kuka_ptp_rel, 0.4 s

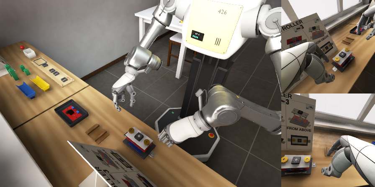R joints 25 23 -37 126 4 -100 80, 583 -117 140, 14 31 -94, 91 -41 0, 26, tips 14 21 134, 17 80 135, 7 47 80, -11 43 71. L joints 31 42 -35 122 49 -70 43, 585 117 141, -13 -32 -94, -91 41 -1, 27, tips 14 -21 134, 16 -80 135, 6 -47 80, -11 -44 71. Torso joints 756. Base. Camera 924 274 690, -55 -49 -68, -66 75 0

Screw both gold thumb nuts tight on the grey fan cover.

R: PTP_REL {A1 -4.27, A2 7.47, A3 6.98, A4 7.26, A5 10.61, A6 3.79, A7 -7.22}
L: PTP_REL {A1 -5.70, A2 4.74, A3 4.66, A4 7.19, A5 -2.78, A6 -2.49, A7 7.08}
L: GRIP(26.2)
SET_torso({t1 -1.6})
